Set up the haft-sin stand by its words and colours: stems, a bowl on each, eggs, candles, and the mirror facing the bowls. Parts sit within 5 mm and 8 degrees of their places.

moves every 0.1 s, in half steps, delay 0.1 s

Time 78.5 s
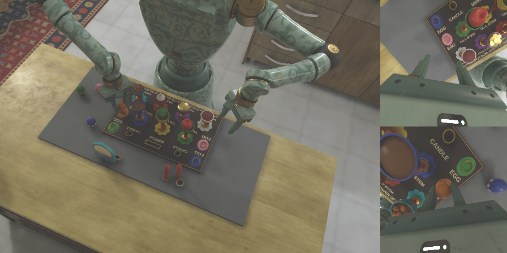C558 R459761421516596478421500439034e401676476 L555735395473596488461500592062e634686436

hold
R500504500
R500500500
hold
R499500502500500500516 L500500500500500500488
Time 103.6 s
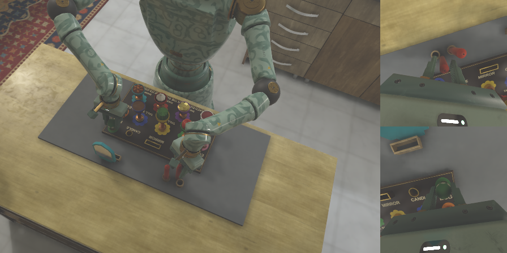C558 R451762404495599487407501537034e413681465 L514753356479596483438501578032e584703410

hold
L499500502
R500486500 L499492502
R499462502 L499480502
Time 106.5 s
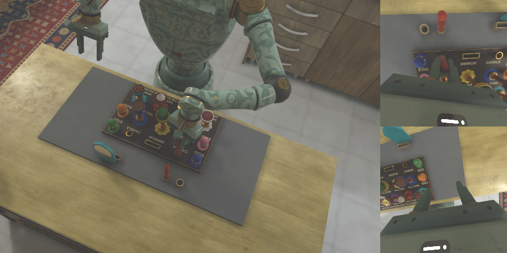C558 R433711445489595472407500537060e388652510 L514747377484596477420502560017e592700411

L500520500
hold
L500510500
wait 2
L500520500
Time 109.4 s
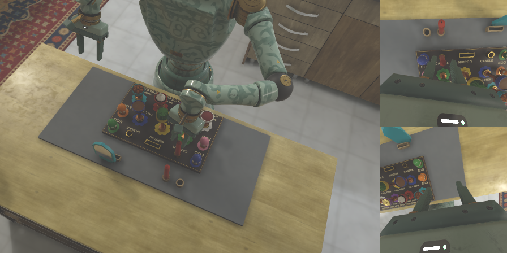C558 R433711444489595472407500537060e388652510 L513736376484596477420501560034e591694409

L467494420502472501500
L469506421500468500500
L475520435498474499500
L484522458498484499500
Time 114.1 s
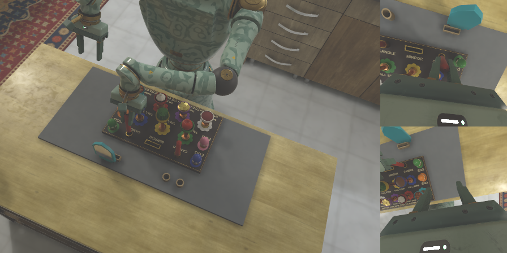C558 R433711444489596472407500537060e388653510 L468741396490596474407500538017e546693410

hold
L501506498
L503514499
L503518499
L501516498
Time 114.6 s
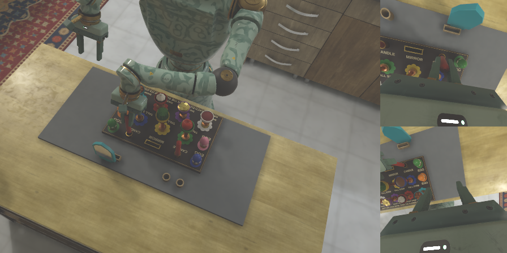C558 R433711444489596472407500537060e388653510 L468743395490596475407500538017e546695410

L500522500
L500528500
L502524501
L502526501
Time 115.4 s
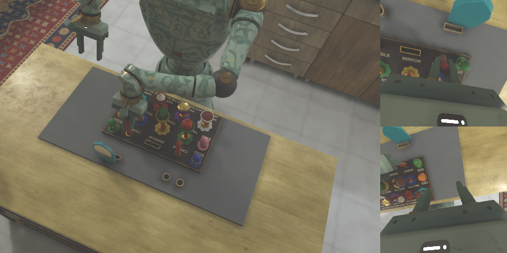C558 R433711445489595472407500537060e388653509 L468748395490596474407500538017e546698411

L503536499
L503532499
hold
L503514499
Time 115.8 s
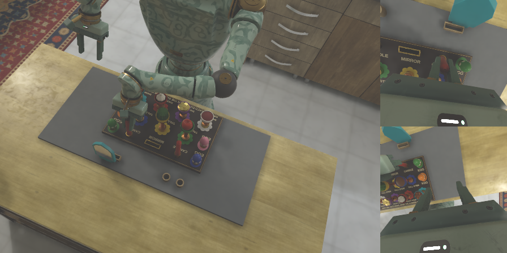C558 R433711445489595472407500537060e388652510 L468750395489596474407500538017e546699411

L503506499
L503504499
hold
hold
hold
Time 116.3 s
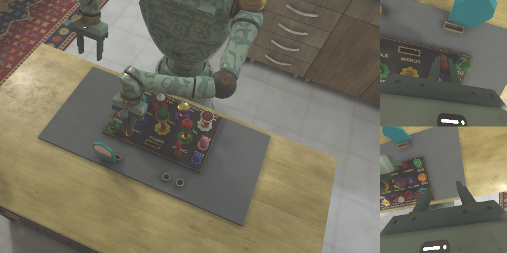C558 R433711444489596472407500537060e388653510 L468750395490596474407500538017e547699411

R500500500500500500534 L502504501500500500540
L502504501500500500540
L502504501501500498534
L500498500
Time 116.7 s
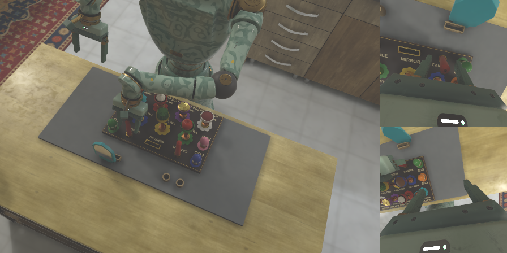C558 R433711444489596472407500537094e388653510 L468751395490596475407500538059e547699411

R501498498 L500494500
R505494482500494500500 L500482500
R511494465503482499500 L502466501
R517508446507460499500 L504446500
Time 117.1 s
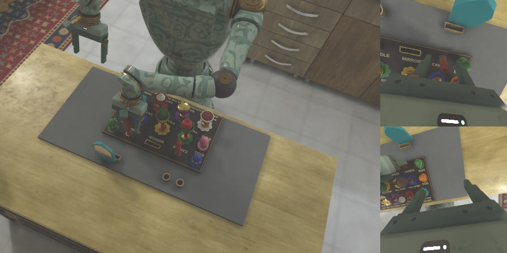C558 R434710441491596473405500532094e389652507 L468747395490596475407501538059e546697411

R521522434510440498500 L509430500
R521528434510432498500 L522430500
R518528439511428501500 L538436502
R517524446511426501500 L556446500500500500500
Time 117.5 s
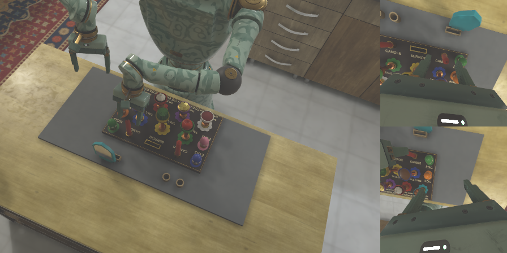C558 R438715429501598478400500493094e391654498 L471735395490596474407500538059e548690409

R515522449510426503500 L570454500
R513522453509428505500 L580466499498498499500
R511522456508428506500 L586474500
R511518456508428506500 L588478501500500500500
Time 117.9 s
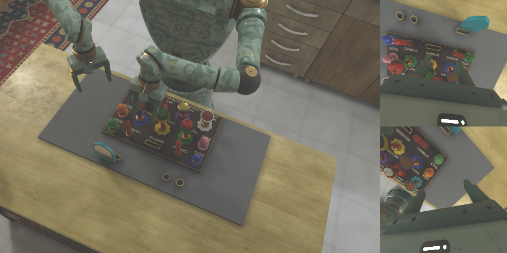C558 R440720418508599489418500443094e397656486 L486726395490596473407500537059e562684406

R511518458507428508500 L588478501
R509518457506428510500 L590478500
R507520456505428512500 L589478502
R507518456503428511500 L588478501499500497500
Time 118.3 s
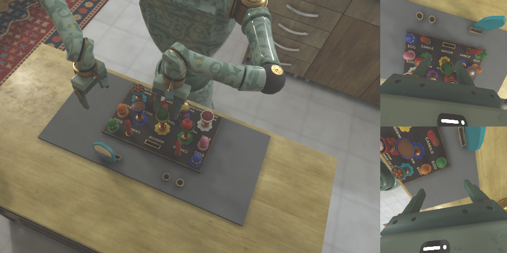C558 R442724407504600499463500407094e409657472 L506721395489596474407500537059e584680406

R508518455501426512500 L590478500
R509518453499428511500 L590480500
R509518453498428512500 L589480502500500500500
R507520452496428512500 L588478501
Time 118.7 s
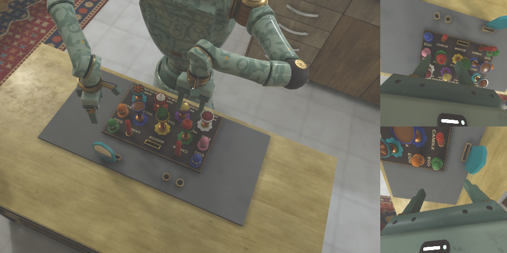C558 R444728398496600500514500401094e419660463 L525717394489596473407500538059e602678411

R509520448496426512500 L589478502
R511520445494428511500 L590478500
R513520441493428510500 L590480500
R513522437491428509500 L583480501499500497500
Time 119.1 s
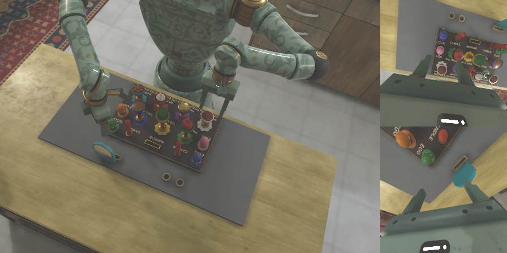C558 R446732387491599494557500418094e427663458 L541713394489596473407500538059e615678418

R515528433489430508500 L576486501
R514534439490438506500 L556498500
R511538449491448504500 L537510499
R507530470495470502500 L516508499
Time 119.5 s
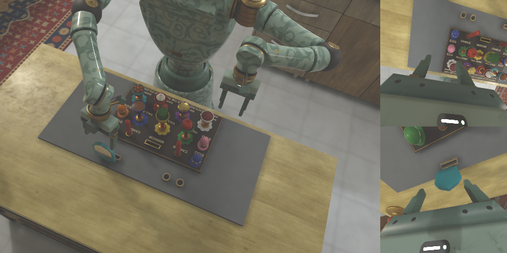C558 R448739374491598483588500453094e436672453 L555711394489596473407500538059e627677429

R501516489497490501500
hold
L501500503
R502498501500500500500
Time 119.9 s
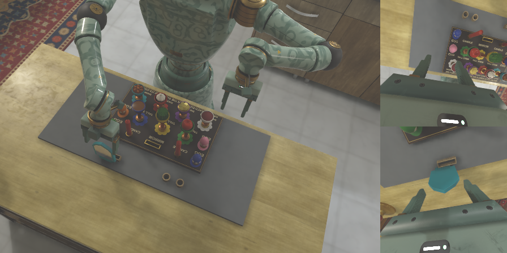C558 R449742372492598481592500461094e440676452 L556712394490596473407501538059e629678431

hold
hold
R501512503
R502526501501498498500
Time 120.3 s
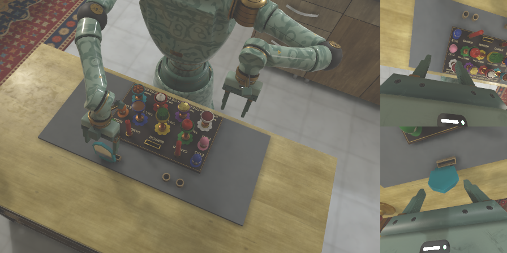C558 R449742372492598481592500461094e440676452 L557712394490596473407501538059e629678431

R504538502
R504542502498498499500
R501538503498498499500
R499526502 L499498502
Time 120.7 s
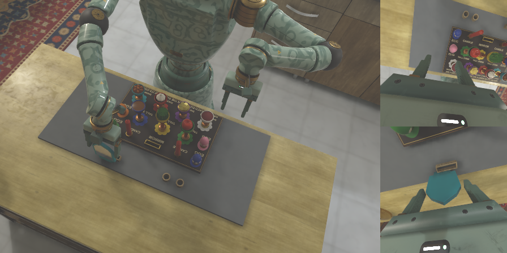C558 R449751372493598481593499463094e441682452 L557712394490596473407501538059e629678431

R502512501
R502504501
hold
hold
R500498500500500500481
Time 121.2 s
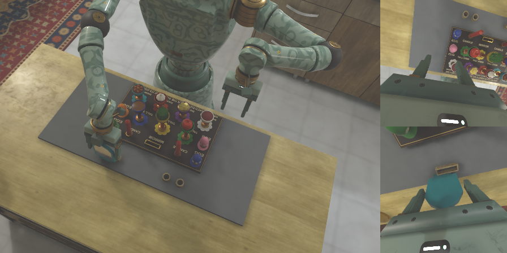C558 R450753372493598481593499463094e441683452 L556712394490596473407501538059e629678431

hold
hold
hold
R499496502 L499498502
R499482502 L490488506
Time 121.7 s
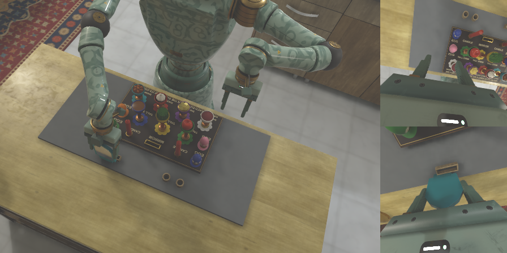C558 R450753372493598481593499463079e441683452 L556712394490596473407501538059e629678431

R499464502500504500500 L474478511
R499448511500518500500 L449480521
R496440521500536500500 L428488530
R493448526502556501500 L416492535
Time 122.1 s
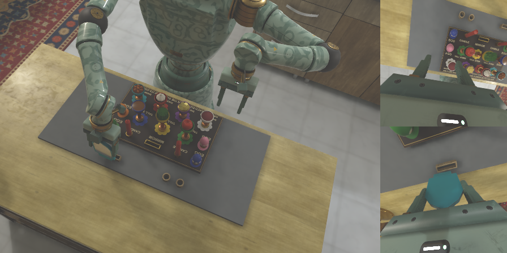C558 R450745373492598481589499455079e438676453 L549709397490596473407501538059e621676423

R494460529502568501500 L413492538499500502500
R497470528499572502500 L411494537
R497472528499570502500 L414494536
R497474528500572500500 L411494537
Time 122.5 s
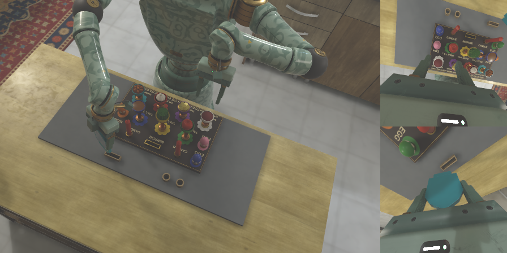C558 R449737379483598488558500419079e437669453 L531708404490595472407501537059e604671413

R498476526500574500500 L417498533
R496478525500574500500 L439508527
R499476524502572501500 L464516517
R501476523502570501500 L486512509
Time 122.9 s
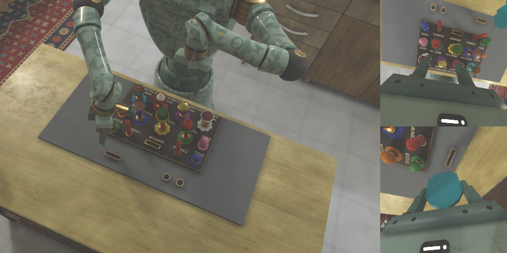C558 R448733384480598498508500400079e439666453 L516709411490595472407501537059e590668408

R501478523499572502500
R499478524499572502500
R499478524499574502500
R501478523500572500500
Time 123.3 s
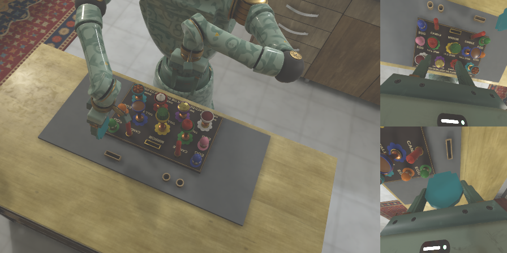C558 R448728389481598509457500410079e441665453 L515710411490595472407501537059e590669408

R501478523500572500500
R501478523500572500500
R501476523500572500500
R501476523500572500500
